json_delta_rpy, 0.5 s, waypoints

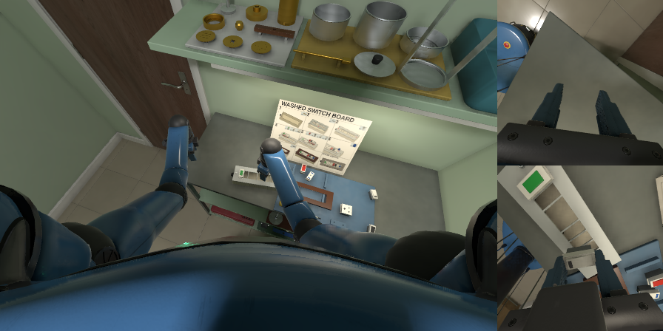R 479 -73 945, 0 0 -100, 83 -56 0, 44. L 585 288 942, 0 0 -100, 99 15 0, 50. Base. Camera 95 1 1752, 47 1 -88, 2 -100 0

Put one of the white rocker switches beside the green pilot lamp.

{"right": {"position": {"x": 22.0, "y": 87.6, "z": -3.0}, "rotation": {"roll": 0.2, "pitch": -0.3, "yaw": 24.1}, "grip": 0.32}, "left": {"position": {"x": 0.0, "y": 0.1, "z": -0.1}}, "base": {"forward": 0.1, "left": 0.1, "turn_left": 0.0}}
